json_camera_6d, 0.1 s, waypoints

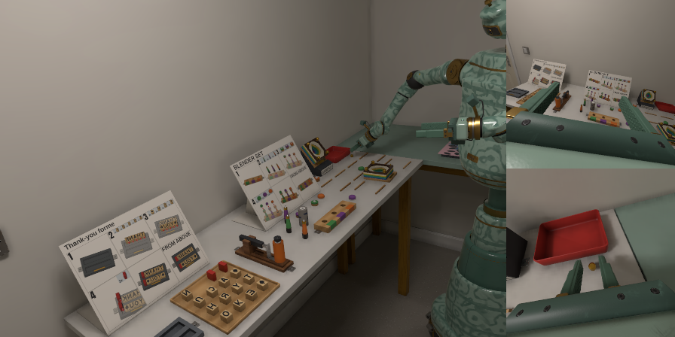R 561 -110 2240, -50 48 72, 64 -35 68, 30. L 516 -117 1223, -87 -1 50, 48 -27 83, 110. Base. Camera 837, -12 -92 -37
{"right": {"position": [0.561, -0.110, 2.240], "rotation": [-0.580, -0.804, 0.130, 0.643, -0.354, 0.679], "gripper": 0.030}, "left": {"position": [0.516, -0.117, 1.223], "rotation": [-0.132, -0.962, -0.239, 0.481, -0.273, 0.833], "gripper": 0.110}, "base": [0.000, 0.000, 0.000]}

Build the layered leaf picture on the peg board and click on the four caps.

{"right": {"position": [0.555, -0.102, 2.249], "rotation": [-0.584, -0.802, 0.125, 0.636, -0.357, 0.684], "gripper": 0.030}, "left": {"position": [0.516, -0.117, 1.222], "rotation": [-0.131, -0.962, -0.239, 0.481, -0.273, 0.834], "gripper": 0.110}, "base": [0.000, 0.000, 0.000]}
